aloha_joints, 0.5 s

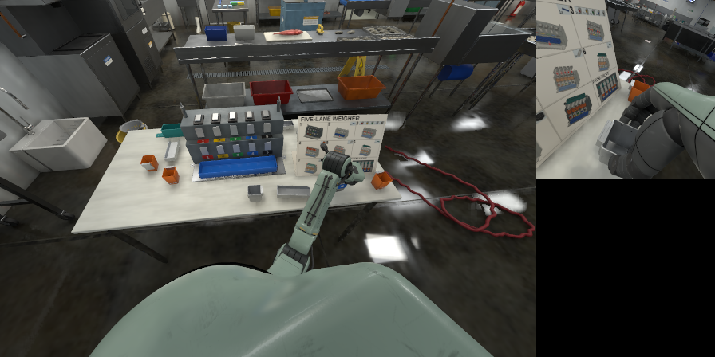R joints 68 25 106 -18 -94 46, 279 -602 117, 24 -14 -96, -44 -90 2, 50, tips 19 21 149, 31 90 150, 8 90 150, -13 50 69. Torso joints 534. Base. Head -38 52. Camera 89 -47 747, 49 -38 -79, -62 -79 0
[1.192, 0.430, 1.858, -0.308, -1.632, 0.799, 0.43, 0.019, 0.021, 0.149, 0.031, 0.090, 0.150, 0.008, 0.090, 0.150, -0.013, 0.050, 0.069, 0.534, 0.000, 0.000, 0.000, -0.667, 0.906]

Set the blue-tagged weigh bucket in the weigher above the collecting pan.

[0.901, 0.423, 2.014, -0.512, -1.801, 0.965, 0.30, 0.021, 0.037, 0.147, 0.030, 0.081, 0.149, 0.008, 0.082, 0.148, -0.013, 0.051, 0.067, 0.534, 0.000, 0.000, 0.000, -0.667, 0.906]
